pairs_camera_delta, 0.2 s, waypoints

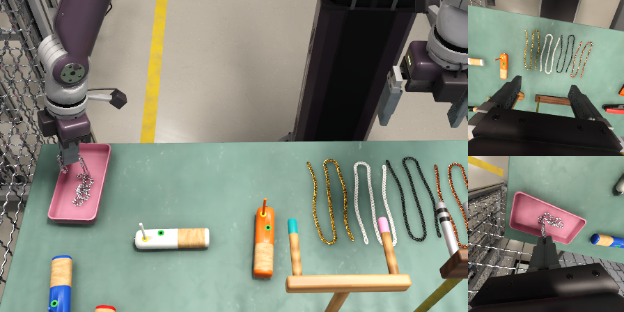R -311 -1 899, -22 66 72, 53 70 -49, 4. L 275 -61 705, -1 57 82, 100 3 -1, 94. Camera 838, 1 -57 -82

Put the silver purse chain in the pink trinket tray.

R: position x=+2 y=+12 z=+36 rotation rx=+0.8 ry=+1.5 rz=-0.1 grip=-4 | L: position x=+0 y=+0 z=+0
